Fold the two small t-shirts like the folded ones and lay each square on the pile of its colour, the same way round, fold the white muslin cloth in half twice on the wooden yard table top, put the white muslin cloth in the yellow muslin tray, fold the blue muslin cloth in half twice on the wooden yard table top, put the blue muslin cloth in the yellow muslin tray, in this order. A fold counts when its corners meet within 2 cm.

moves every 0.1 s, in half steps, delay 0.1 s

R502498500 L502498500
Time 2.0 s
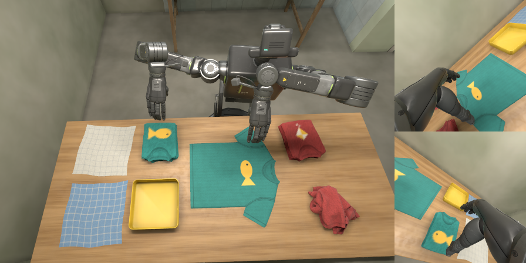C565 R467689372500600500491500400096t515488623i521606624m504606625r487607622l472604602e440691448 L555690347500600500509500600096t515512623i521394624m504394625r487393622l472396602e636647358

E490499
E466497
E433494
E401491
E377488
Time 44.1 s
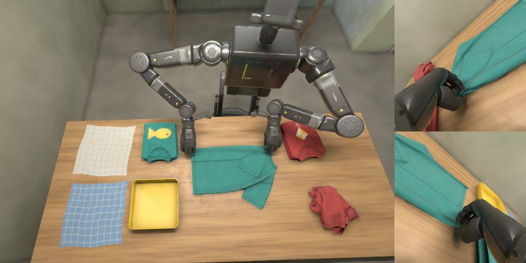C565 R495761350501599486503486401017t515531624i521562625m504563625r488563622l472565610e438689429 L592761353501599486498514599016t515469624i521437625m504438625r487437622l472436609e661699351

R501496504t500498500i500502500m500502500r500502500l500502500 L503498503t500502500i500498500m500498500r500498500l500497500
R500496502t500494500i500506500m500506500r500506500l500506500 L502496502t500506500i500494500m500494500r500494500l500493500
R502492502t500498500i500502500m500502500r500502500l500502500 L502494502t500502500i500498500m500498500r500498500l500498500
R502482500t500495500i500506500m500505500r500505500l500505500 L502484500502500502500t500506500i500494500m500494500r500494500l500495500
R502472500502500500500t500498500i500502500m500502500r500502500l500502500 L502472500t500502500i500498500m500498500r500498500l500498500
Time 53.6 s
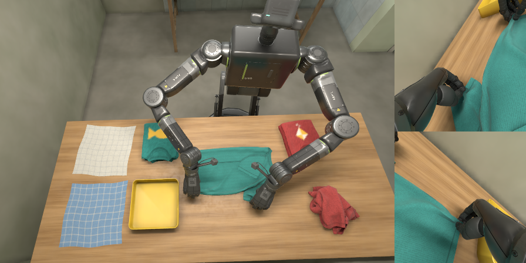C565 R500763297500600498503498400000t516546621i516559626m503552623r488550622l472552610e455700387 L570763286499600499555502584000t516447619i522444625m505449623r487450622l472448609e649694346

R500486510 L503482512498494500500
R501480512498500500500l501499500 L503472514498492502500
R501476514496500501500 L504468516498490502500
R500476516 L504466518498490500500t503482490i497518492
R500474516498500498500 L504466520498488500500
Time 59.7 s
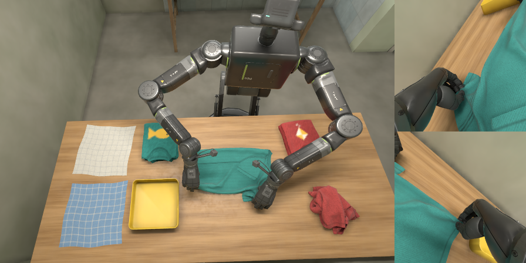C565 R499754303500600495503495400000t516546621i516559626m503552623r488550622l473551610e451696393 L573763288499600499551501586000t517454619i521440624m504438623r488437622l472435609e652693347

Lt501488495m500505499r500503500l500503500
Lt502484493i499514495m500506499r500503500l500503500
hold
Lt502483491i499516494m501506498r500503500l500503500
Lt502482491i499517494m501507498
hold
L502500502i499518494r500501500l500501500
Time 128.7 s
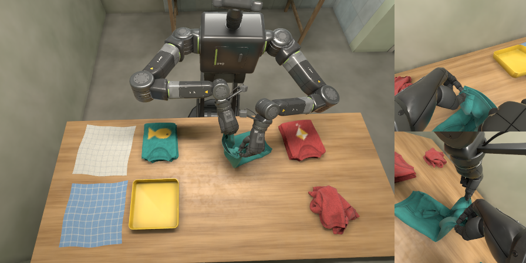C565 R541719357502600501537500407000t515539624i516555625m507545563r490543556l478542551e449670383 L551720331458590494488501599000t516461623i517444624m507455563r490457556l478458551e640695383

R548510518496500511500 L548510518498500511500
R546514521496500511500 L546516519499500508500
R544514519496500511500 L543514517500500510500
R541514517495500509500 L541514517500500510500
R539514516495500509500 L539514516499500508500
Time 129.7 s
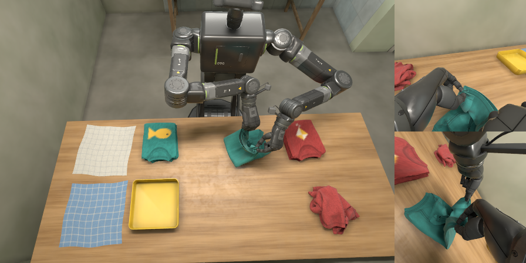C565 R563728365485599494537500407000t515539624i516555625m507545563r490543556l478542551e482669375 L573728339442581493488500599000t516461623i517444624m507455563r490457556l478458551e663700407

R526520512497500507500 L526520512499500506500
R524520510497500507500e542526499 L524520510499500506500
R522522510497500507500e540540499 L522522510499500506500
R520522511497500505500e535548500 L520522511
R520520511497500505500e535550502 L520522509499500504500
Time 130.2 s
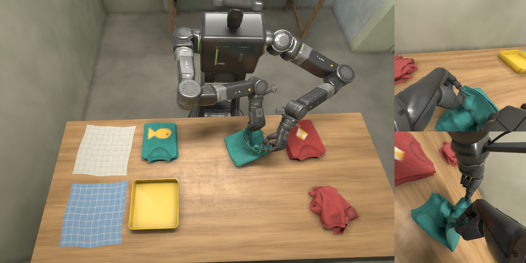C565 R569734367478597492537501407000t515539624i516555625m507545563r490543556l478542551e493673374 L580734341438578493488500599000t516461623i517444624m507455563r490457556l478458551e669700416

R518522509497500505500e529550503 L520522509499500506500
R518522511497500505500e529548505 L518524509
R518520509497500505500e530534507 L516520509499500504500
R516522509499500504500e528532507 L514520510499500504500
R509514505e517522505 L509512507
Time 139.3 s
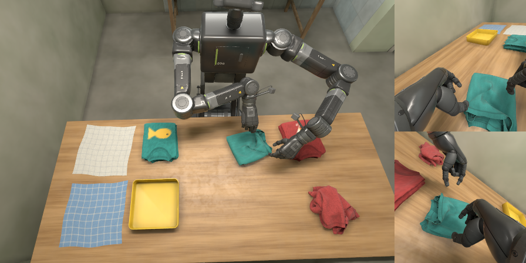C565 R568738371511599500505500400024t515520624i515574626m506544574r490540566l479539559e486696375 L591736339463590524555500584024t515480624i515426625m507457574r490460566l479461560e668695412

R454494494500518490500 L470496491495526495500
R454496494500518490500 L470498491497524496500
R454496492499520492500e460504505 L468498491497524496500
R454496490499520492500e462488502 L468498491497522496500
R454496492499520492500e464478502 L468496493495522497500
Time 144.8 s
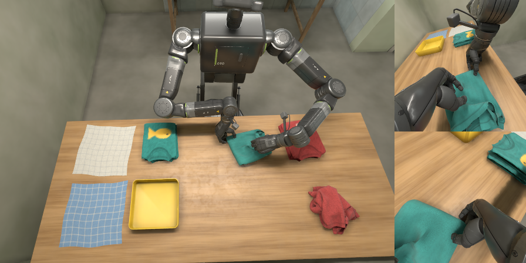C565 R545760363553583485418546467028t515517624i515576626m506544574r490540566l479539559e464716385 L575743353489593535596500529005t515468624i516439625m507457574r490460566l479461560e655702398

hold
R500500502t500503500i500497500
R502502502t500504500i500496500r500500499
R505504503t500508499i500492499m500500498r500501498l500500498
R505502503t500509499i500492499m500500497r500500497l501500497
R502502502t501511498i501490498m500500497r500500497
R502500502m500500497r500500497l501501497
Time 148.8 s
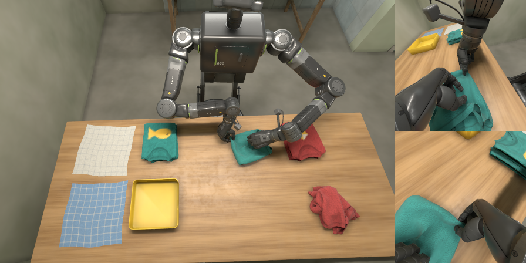C565 R548762364553583485418546467000t516537623i516556624m506545562r490543556l478542551e467718385 L573753363489593535596500529003t515467624i516440626m506457574r490460566l479461559e658706403

L509512517
L519512515
L527512516
L531510517
L531510517
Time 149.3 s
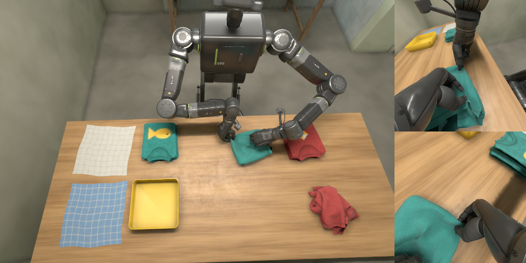C565 R548762364553583485418546467000t516537623i516556624m506545562r490543556l478542551e467718385 L578757367489593535596500529003t515466624i516440626m506457574r490460566l479461559e661706407

L533510517
L534508519
L534508521e521484527
L527504516
L516498509
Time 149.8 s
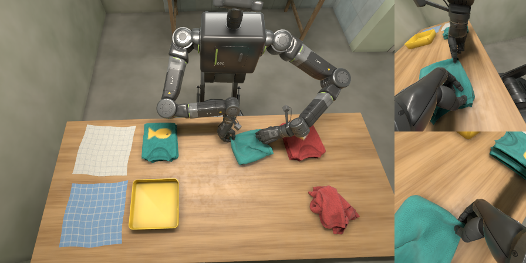C565 R548762364553583485418546467000t516537623i516556624m506545562r490543556l478542551e467718385 L587760371489593535596500529003t515466624i516440626m506457574r490460566l479461559e667704415

L505480503
L499462496
L496456489
L494462487
L491474481
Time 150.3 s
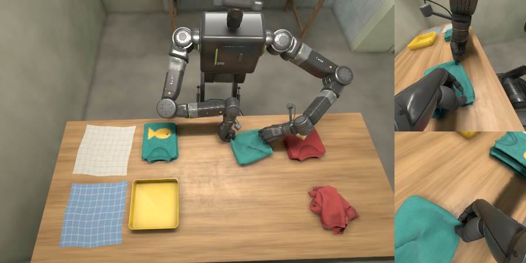C565 R548762364553583485418546467000t516537623i516556624m506545562r490543556l478542551e467718385 L588753370489593535596500529003t515466624i516440626m506457574r490460566l479461559e668701416

L490488475
L488494466
L485494460
L482494454
L482496452500500500500
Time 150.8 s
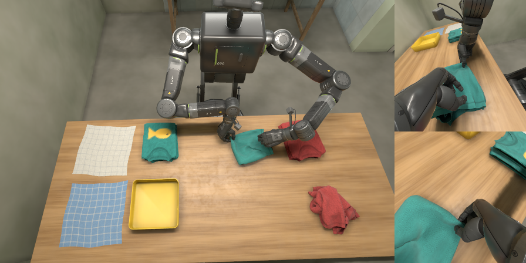C565 R548762364553583485418546467000t516537623i516556624m506545562r490543556l478542551e467718385 L586750362489593536596500529003t515466624i516440626m506457574r490460566l479461559e664702409

L484496454
L487496458
L488496464e477498471
L491498469e482496477
L498502478
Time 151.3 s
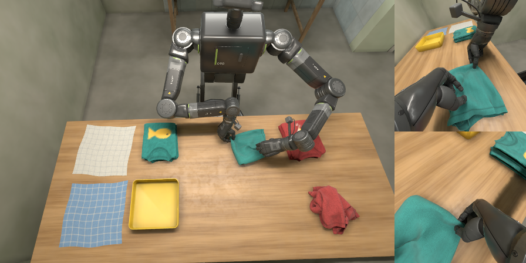C565 R548762364553583485418546467000t516537623i516556624m506545562r490543556l478542551e467718385 L582750350489593536596500529003t515466624i516440626m506457574r490460566l479461559e657704400

L506508485
L515516491
L523526494
L528526497
L528522499
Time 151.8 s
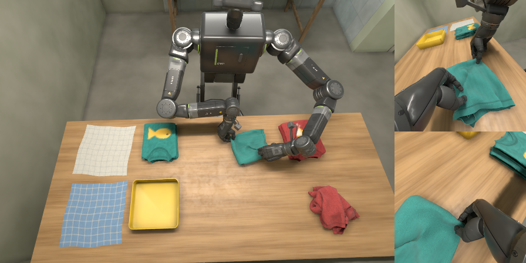C565 R548762364553583485418546467000t516537623i516556624m506545562r490543556l478542551e467718385 L586754346489593536596500529003t515466624i516440626m506457574r490460566l479461559e655705399

L529518505
L532516509
L530512509
L526510510
L517506507
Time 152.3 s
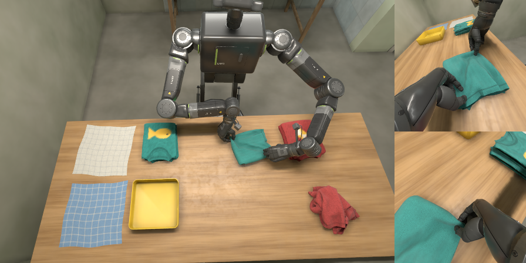C565 R548762364553583485418546467000t516537623i516556624m506545562r490543556l478542551e467718385 L594759348489593536596500529003t515466624i515440626m506457574r490460566l479461559e657706402

L509500505
L503494504
L500488502
L498480500
L498474500
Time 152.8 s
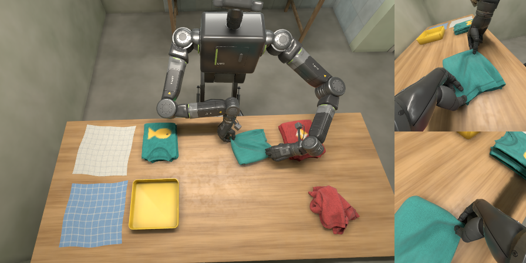C565 R548762364553583485418546467000t516537623i516556624m506545562r490543556l478542551e467718385 L596759348489593536596500529003t515466624i515440626m506457574r490460566l479461559e659706404

L496470501
L496466499
L493462497
L493464497
L496474499
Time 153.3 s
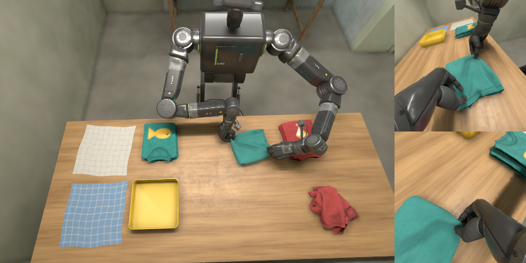C565 R548762364553583485418546467000t516537623i516556624m506545562r490543556l478542551e467718385 L596750347489593536596500529003t515466624i515440626m506457574r490460566l479461559e659704403

Le502490498
hold
hold
L488496498500500498500t500501500i500499500
L477492494501500496500t500502500i500498500
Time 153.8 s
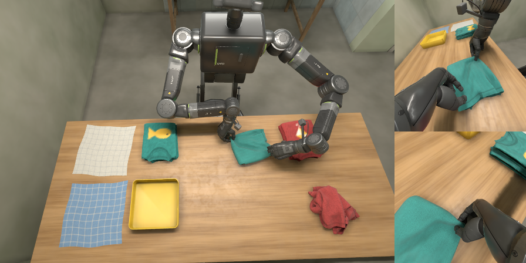C565 R548762364553583485418546467000t516537623i516556624m506545562r490543556l478542551e467718385 L595748347489593536596500529003t515467624i515440626m506457574r490460566l479461559e660702403

L470490491501500494500t500502500
L472490489501498494500t500503500i500498500
L467490487501498492500i500498500
L465490488501498492500t500502500i499497500
L459490487500498490500t500503500i499497500
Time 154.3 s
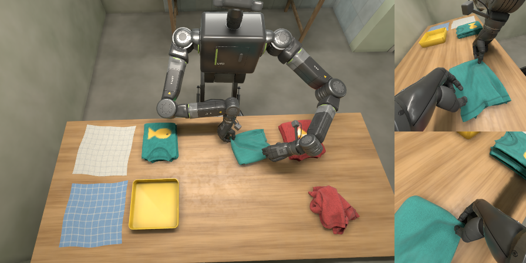C565 R548762364553583485418546467000t516537623i516556624m506545562r490543556l478542551e467718385 L588747344494593537595494530008t515470624i516437625m506457574r490460566l479461559e655701397

L457490485500498490500
L455488483500498490500t500504500i500496500
L452488482502498488500t500502500i500497500
L448490482502498486500t500504500i500496500
L448492482502500488500t500502500
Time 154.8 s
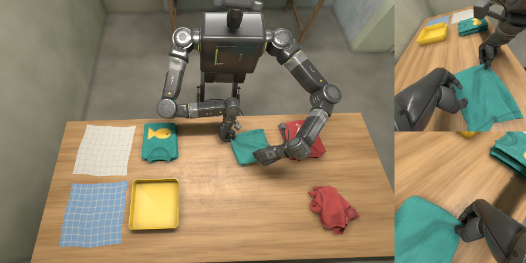C565 R548762364553583485418546467000t516537623i516556624m506545562r490543556l478542551e467718385 L577744339503592538594484531014t515474624i515432625m506457574r490460566l479461559e646700389

L451494484502500488500t500504500i500496500e451482464
L453496486504500485500t500502500i500498500
L457496487504500485500t500504500i500497500
L460498491504500487500
L462502490504500487500t501503500i500497500
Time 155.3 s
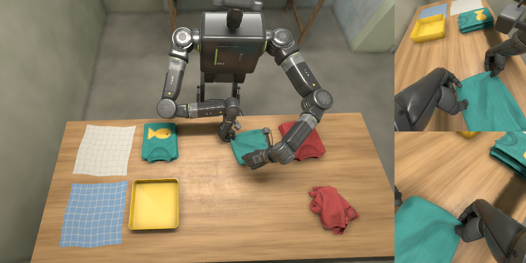C565 R548762364553583485418546467000t516537623i516556624m506545562r490543556l478542551e467718385 L565744335515590541591471531021t515479624i515428625m506457574r490460566l479461559e633696379

L464502492504500489500
L466504494502500489500t500502500i500498500
L473506494502500489500t500502500i500498500
L475506496502500489500
L479506495503500491500
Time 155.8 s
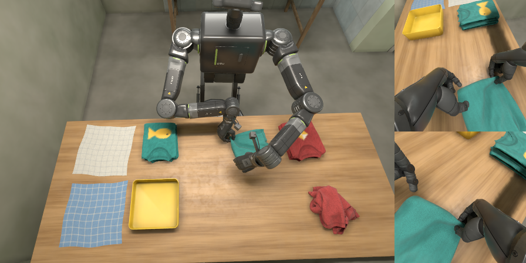C565 R548762364553583485418547467000t516537623i516556624m506545562r490543556l478542551e467718385 L557745333524586544587461530026t515482624i515425625m506457574r490460566l479461559e620695374

L483506497501500494500t500501500i500499500
L488506498501500494500
L488504500501500494500
L490504500501500496500
L492504501501500496500
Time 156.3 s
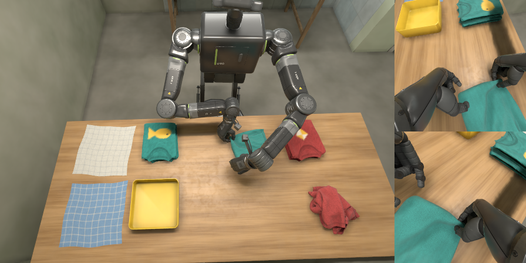C565 R548762364553583485418547467000t516537623i516556624m506545562r490543556l478542551e467718385 L553747332529584546585455529027t515483624i515424625m506457574r490460566l479461559e613694372

L494504501501500496500
hold
L498500502
hold
hold
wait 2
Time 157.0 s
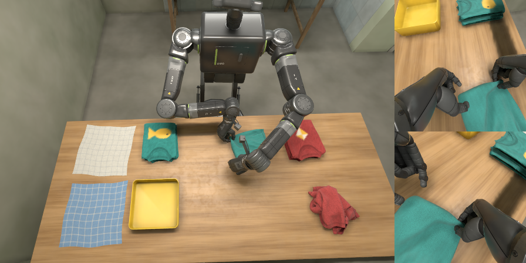C565 R548762364553583485418547467000t516537623i516556624m506545562r490543556l478542551e467718385 L552748332531583546584453528027t515483624i515424625m506457574r490460566l479461559e610694372

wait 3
L502502502
L503506504
L505512503
L505514503
L506520501
L507524503
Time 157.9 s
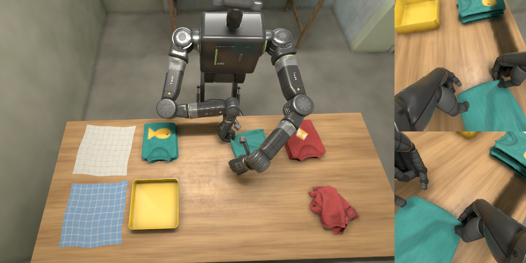C565 R548762364553583485418547467000t516537623i516556624m506545562r490543556l478542551e467718385 L553751332531583547584453528027t515483624i515424625m506457574r490460566l479461559e610696372

L507526503
L507524503
L507520503
L505518503
L505514503
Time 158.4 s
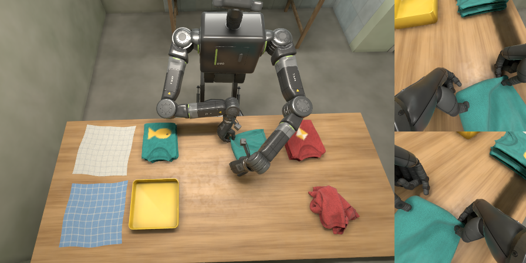C565 R548762364553583485418547467000t516537623i516556624m506545562r490543556l478542551e467718385 L555757332531583547584453528027t515483624i515424625m506457574r490460566l479461559e611699373

L502508502
L502502502
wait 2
L498498502
Lt500497500i500503500
L502500502i500504500
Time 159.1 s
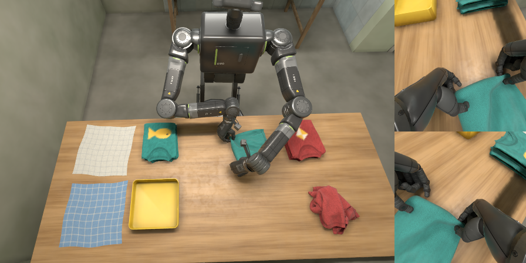C565 R548762364553583485418547467000t516537623i516556624m506545562r490543556l478542551e467718385 L556760333531583546584453528027t515483624i515424625m506457574r490460566l479461559e611700374

L505500503t500492499i500508499m500500497r500500498l500499498e504494499
L505502503t500496500i500504500m499500500r500500501l500500501
L505500503t500498500m500500501r500500501l500500501
L505502503t500495499i500506499m500500499r500500499l500500499
L505500503t501490498i501511497m500500497r500500497
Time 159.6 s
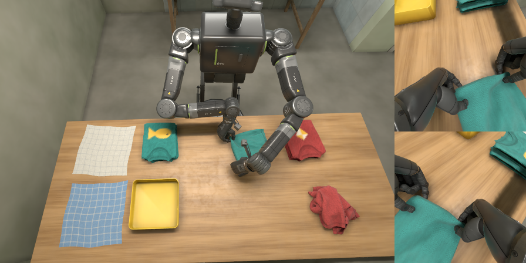C565 R548762364553583485418547467000t516537623i516556624m506545562r490543556l478542551e467718385 L557761333531583546584453528019t515477624i515430625m506457574r490460566l479461560e612700374

L505500503t500490498i501511497l501500497
Lt500492499m500500497r500500497l501499497
L502500502i500504499m500500497r500500497
L503502504t500496499i500504500m500500497r500500497l500500498
L505502503t500495499i500504500m500500497r500500497l500500498
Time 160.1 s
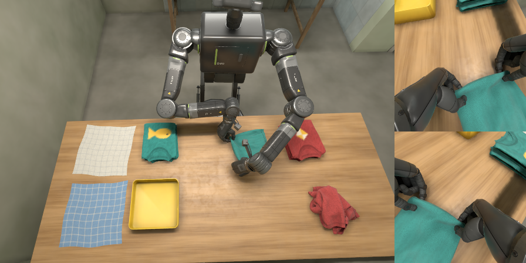C565 R548762364553583485418547467000t516537623i516556624m506545562r490543556l478542551e467718385 L558761333531583546584453528004t516467623i516440623m506457568r490460561l479460555e613700374

Li500505500m500500497l500500498
L502500502t501495499i501505499m500500497r500499497l500499498
L503500504t500494499i501506499m500499498l500499498
L505500503m500499498
Lt500494499m500499499r499499499l500499499
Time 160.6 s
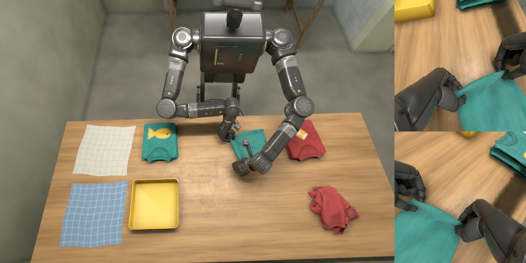C565 R548762364553583485418547467000t516537623i516556624m506545562r490543556l478542551e467718385 L559762333531583546584453528001t516465623i516443624m506456564r490459557l478459552e614701374

Lt501493498i501507498m500499499l500499499
Lr500499499
L500500502t500493498r500499499
Lr500498499
hold
L502500502i501507498
hold
Lt501492498
hold
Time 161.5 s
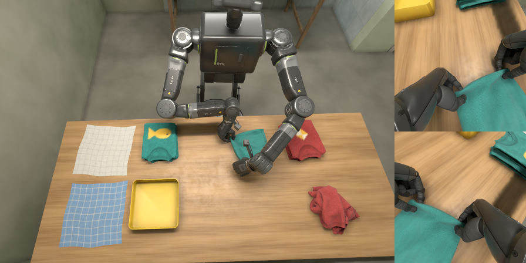C565 R548762364553583485418547467000t516537623i516556624m506545562r490543556l478542551e467718385 L559762333531583546584453528000t516464623i516443624m506455563r490457556l478458551e615701374

hold
Li501508498
hold
Lt500492498i501508497
Lt500491498i501508497
Li501508497
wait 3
Lt500490497i501509497
hold
Lt501490497
hold
hold
R500486502 L500486502500498500500
R500472500e500484490 L500472502
R500466500 L502464502498496500500
R500466500 L502464502498496502500
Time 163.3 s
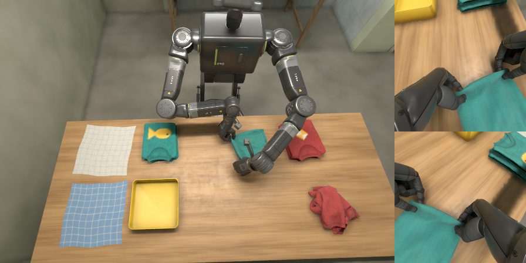C565 R548759363553583485418547467000t516537623i516556624m506545562r490543556l478542551e467716384 L559759333530583547583453529000t515464624i516444625m506455563r490457556l478458551e615700374

R500464500 L502464502500496502500
R500462500500498502500 L502464502500494500500
R500464500 L502462502500494500500
R500464500498498502500 L504462501500496502500
R502462500 L506462501500494502500
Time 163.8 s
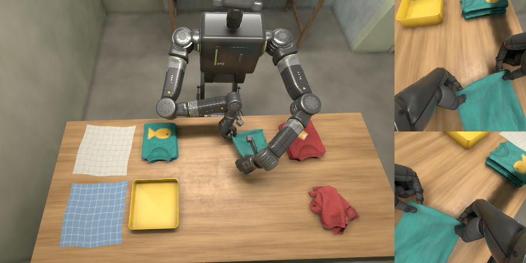C565 R548750363553584485418546466000t516537623i516556624m506545562r490543556l478542551e468712382 L560750333527584548582454534000t515464624i516444625m506455563r490457556l478458551e619696374

R502460500498496500500e506476489 L507460503498494502500e514478502
R504458501498496502500e506472489 L509458503498494502500
R504458501498494502500e508470488 L511458502498494502500
R506458501500492502500e510462486 L515456504500492502500
R508456499500492502500e505446483 L515454506500492502500
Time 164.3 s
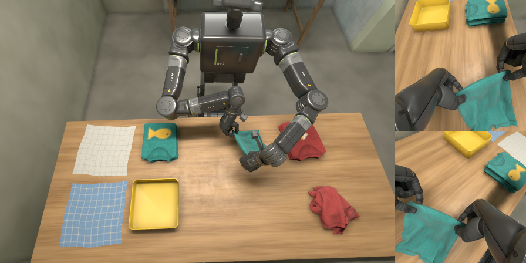C565 R549740363552584486418544462000t516537623i516556624m506545562r490543556l478542551e470706379 L562740333522585548581456539000t515464624i516444625m506455563r490457556l478458551e624691375

R510452498498492502500e505434483 L517452505498492502500
R508450499498490502500e504432485 L519452505498492502500
R506450499499488504500e498432488 L519450505498490502500
R504448497497486505500e499430492 L519448505499488504500
R504444497497486505500e497428496 L521444507497486505500
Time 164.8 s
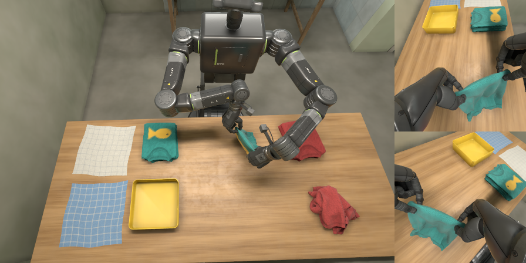C565 R551728362550586490421541454000t516537623i516556624m506545562r490543556l478542551e471690375 L567727334516586549579459546000t515464624i516444625m506455563r490457556l478458551e630686377

R501444496497484505500e496426501 L524444508497484505500
R501440494497482505500e495416505 L524438508497482507500
R501440494495480507500e495426507 L524440508495480507500
R501442494495478507500e495450507 L520444511495478505500
R501446494493478505500e495464507 L516446511495478505500
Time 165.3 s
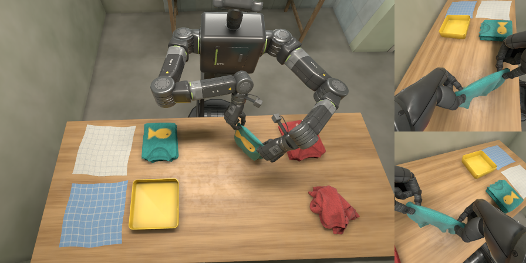C565 R552713360547588495428535440000t516537623i516556624m506545562r490543556l478542551e470670376 L573713336503588547572465560000t515463624i516444625m506455563r490457556l478458551e640681381

R497456494493478505500 L510456510495478507500
R493464495493478507500 L502462512493478507500
R485470494493478507500 L494470515493478505500
R479472495493478505500 L491472518493478505500
R471474497490476504500 L487474520493476505500
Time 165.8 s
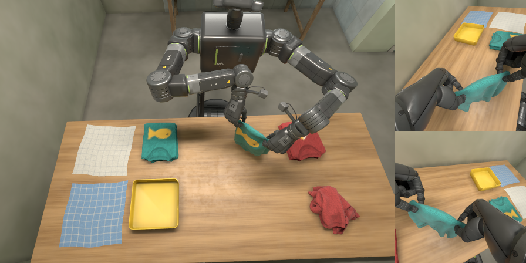C565 R550703358542591499440527425000t516537623i516556624m506545562r490543556l478542551e468662378 L574703338489591541560473575000t514463624i516444625m506455563r490457556l478458551e648678387

R467476497491476506500 L485476521491476506500
R465478498493478505500 L483478521491478506500
R465480498492478503500 L483480521491478506500
R467484495490478504500 L484484523493478505500
R471488497490478504500 L485486521492478503500
